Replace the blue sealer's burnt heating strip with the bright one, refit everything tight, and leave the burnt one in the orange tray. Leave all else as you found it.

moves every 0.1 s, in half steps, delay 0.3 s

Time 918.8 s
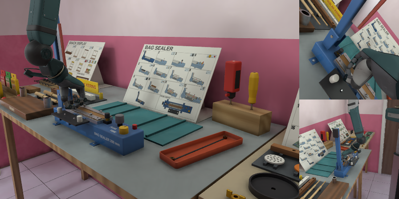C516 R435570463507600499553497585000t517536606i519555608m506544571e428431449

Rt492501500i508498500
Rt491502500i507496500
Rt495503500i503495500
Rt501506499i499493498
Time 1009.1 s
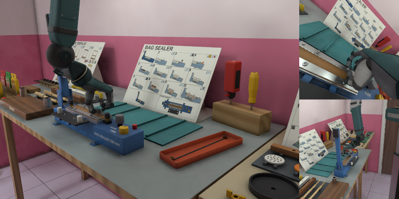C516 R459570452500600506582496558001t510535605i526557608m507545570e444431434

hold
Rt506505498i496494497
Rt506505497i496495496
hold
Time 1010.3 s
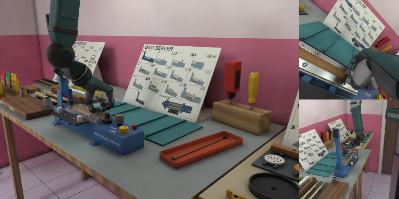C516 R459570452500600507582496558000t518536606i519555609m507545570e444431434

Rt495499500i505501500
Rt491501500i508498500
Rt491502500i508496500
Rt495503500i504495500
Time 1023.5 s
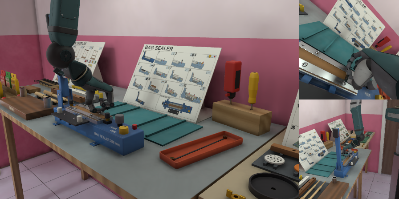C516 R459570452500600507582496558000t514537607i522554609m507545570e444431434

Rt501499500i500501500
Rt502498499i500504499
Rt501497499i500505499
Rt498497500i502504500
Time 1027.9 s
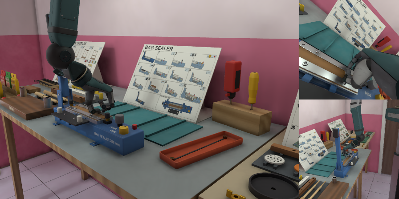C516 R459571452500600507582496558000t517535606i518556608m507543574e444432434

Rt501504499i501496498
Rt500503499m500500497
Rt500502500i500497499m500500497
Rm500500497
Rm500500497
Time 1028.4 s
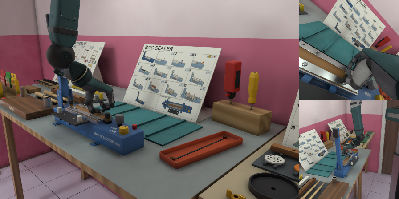C516 R459571452500600506582496558000t518536605i519555607m507544571e444431434

Rt500502499
hold
hold
hold
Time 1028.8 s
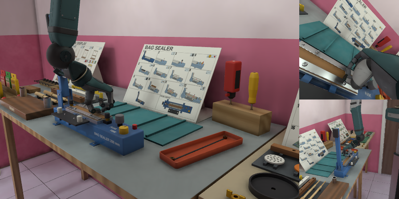C516 R459571452500600506582496558000t518536606i519555608m507544567e444431434

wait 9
Rt501505498i501496498m500500501
Rt500499499i500503499m500500502
Rt500497500i501505500m500500503
Rt497497500i502504500m500500503
Rt494498501i505501501m500500503
Rt492501500i508498500
Rt493502500i507497500m500500502
Rt497504499i502495499
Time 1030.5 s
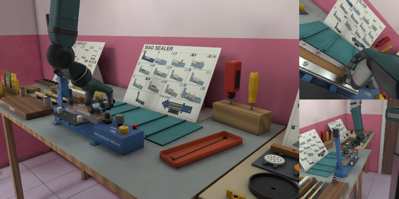C516 R459571452500600506582496558002t517534605i520559607m507544570e444432434

Rt502506499i497493498m500500502
Rt506508498i495491497
Rt506506499i496493498
hold
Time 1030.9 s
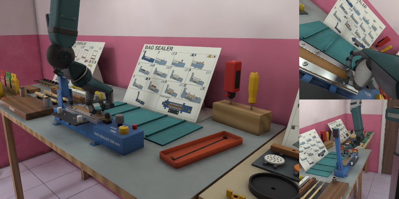C516 R459571452500600506582496558000t509536605i527556607m507543572e444432434

Rt506505498
Rt506505497i496495496
hold
Rt506506496m500501501
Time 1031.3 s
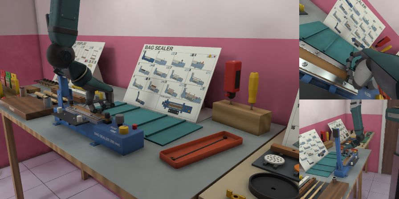C516 R459570452500600507582496558000t512538606i525553608m507543574e444431434

Rt506507496i498494496
hold
hold
Rt502499500i499500500
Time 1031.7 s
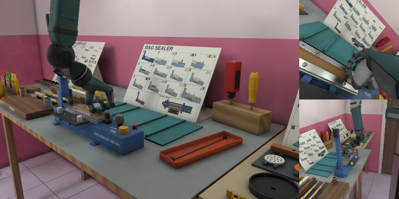C516 R459570452500600507582496558000t515537606i521555608m507544574e444431434

Rt502498499i500503500
Rt502497499i500505500
Rt499497500i501504500
Rt495499500i504502500
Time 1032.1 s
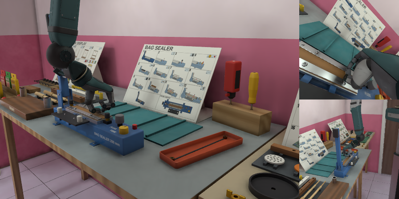C516 R459570452500600507582496558000t517536606i519555608m507544575e444431434

Rt491501500i507499500
Rt491502500i508497500
Rt495503500i505496499
Rt500505499i499494498
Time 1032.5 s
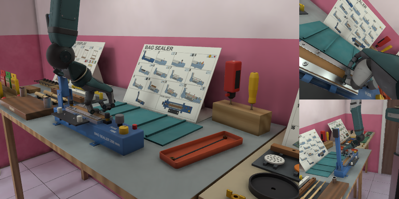C516 R459571452500600506582496558003t516534605i521559608m507544575e444432434

Rt504508498i495492497
Rt506508498i495491497
Rt506505499i497494498
Rt506505498i497494497
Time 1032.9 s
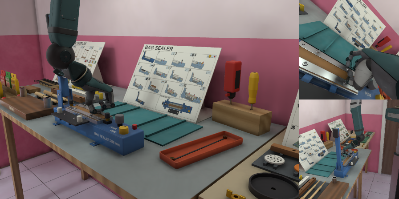C516 R459571452500600506582496558000t510537605i527555607m507544575e444432434

Rt506505497
Rt506505497
Rt507506496i497494496
Rt507506496i497494496
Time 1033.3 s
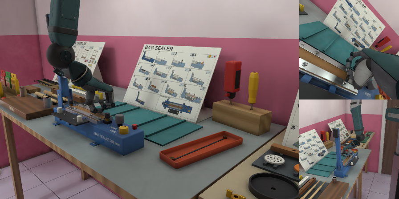C516 R459570452500600507582496558000t511538606i525553608m507544575e444431434

Ri497494496
Rt505507496
Rt505507496
Rt503499499i499502499
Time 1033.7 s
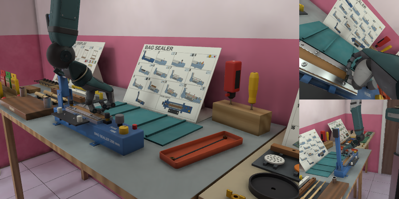C516 R459570452500600507582496557000t515537606i522554608m507544575e444431434

Rt502498499i499505500
hold
Rt497498500i503504500
Rt493499500i507500500
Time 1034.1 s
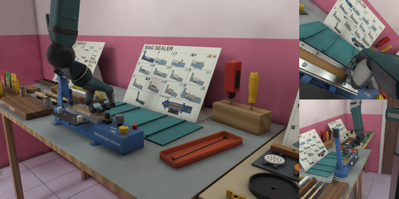C516 R459570452500600507582496558000t518536606i519555607m507544575e444431434

Rt490501501i508497500
Rt492502500i506496500
Rt497504500i501495499
Rt503507498i497493498
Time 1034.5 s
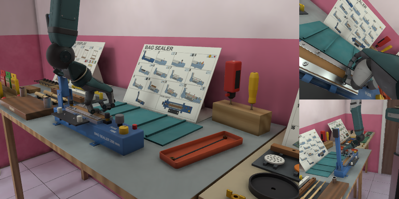C516 R459571452500600506582496558003t514534605i523559608m507544575e444432434

Rt506509498i495491497
Rt506506499i496494498
Rt506505498
Rt506505497
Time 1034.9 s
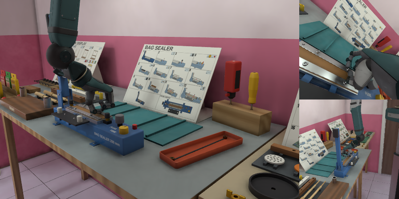C516 R459571452500600506582496558000t510538605i526554607m507544575e444432434

Rt506505497
Rt506506496i497494496
Rt506506496
Rt506506496
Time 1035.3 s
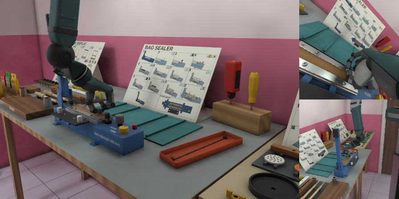C516 R459570452500600507582496558000t512538606i523554608m507544575e444431434

Rt505507496i499494496
hold
Rt501499499i499501499
Rt501498499i499504499
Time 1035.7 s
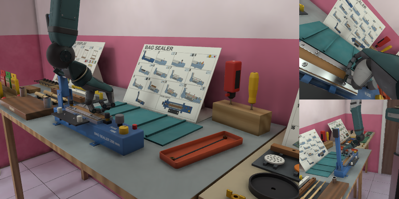C516 R459570452500600507582496558000t517536606i520555608m507544575e444431434

Rt501497499i499505499
Rt499497500i502504500
Rt495499500i505501500
Rt491501501i508498501
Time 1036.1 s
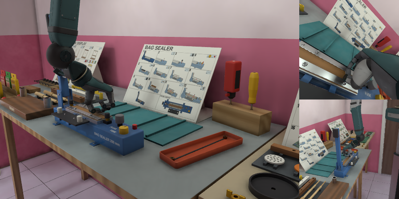C516 R459571452500600507582496558000t518536605i519556607m507544575e444431434

Rt491502500i507497500
Rt495503500i503496500
Rt501506499i498494498
Rt505508498i495491497
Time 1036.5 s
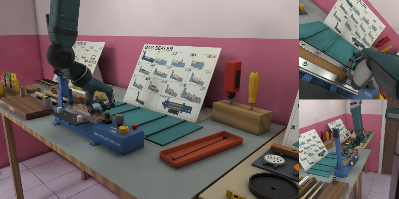C516 R459571452500600506582496558003t514534605i523559607m507544575e444432434

Rt507507498
hold
hold
Rt506505497
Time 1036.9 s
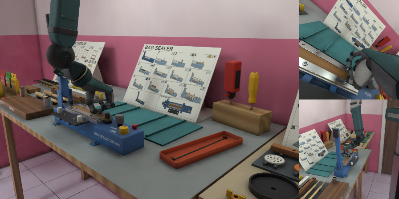C516 R459571452500600507582496558000t511539605i525554607m507544575e444432434

Ri497494496
Rt507506496
Ri497494496
Rt506507496
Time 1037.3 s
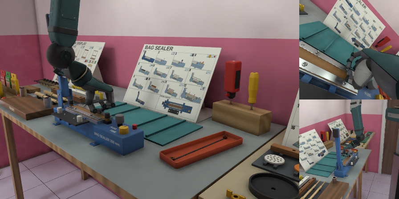C516 R459570452500600507582496558000t512538606i524554608m507544575e444431434

hold
Rt503500500i499500500
Rt502498499i499503500
Rt502497499i499505500
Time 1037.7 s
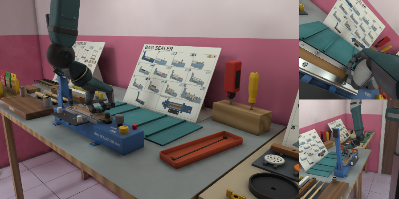C516 R459570452500600507582496558000t516537606i520555608m507544575e444431434

Rt500497499i500504500
Rt496499500i503502500
Rt492500501i507499500
Rt490502501i508497500
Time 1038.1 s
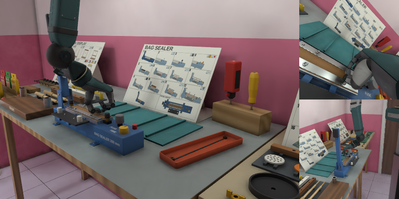C516 R459571452500600506582496558001t519535605i519557608m507544575e444432434

Rt494502500i506496499
Rt499505499i501495499
Rt504507498i496492498
Rt506509498i495491497
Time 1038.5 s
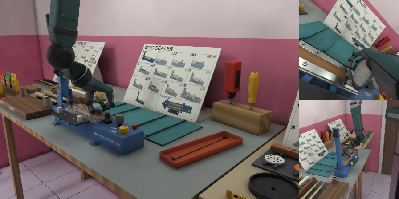C516 R459571452500600506582496558002t512534606i525558608m507544575e444432434

Rt506505499i496494498
hold
Rt506504497i496495496
Rt506505497
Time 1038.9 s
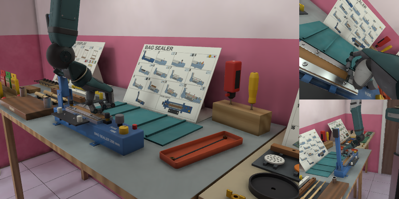C516 R459571452500600507582496558000t511539605i525553608m507544575e444431434

Rt506505497
Rt507506497i498494496
Ri498494496
Rt506507496
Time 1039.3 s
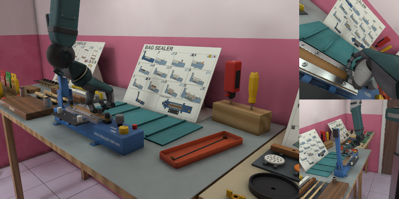C516 R459570452500600507582496558000t513537606i522554608m507544575e444431434

Rt505507496
Rt502498499i499501499
Rt502497499i499504499
Ri499505499
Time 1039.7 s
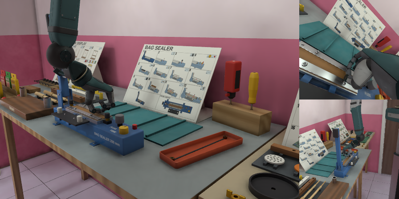C516 R459570452500600507582496557000t516537606i520555608m507544575e444431434

Rt498498500i502504500
Rt494500500i506501500
Rt491501500i508498500
Rt492501500i507497500
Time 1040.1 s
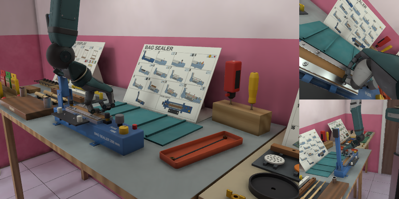C516 R459571452500600506582496558002t519535605i519558607m507544575e444432434

Rt496503500i502495500
Rt502506499i498493499
Rt505509498i495491497
Rt507506498
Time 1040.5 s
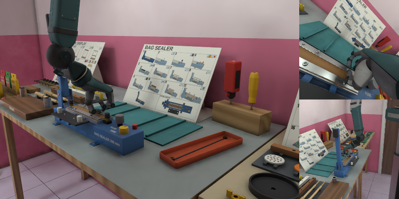C516 R459571452500600506582496558001t511535605i526558607m507544575e444432434

hold
hold
Ri496494496
Rt505506497
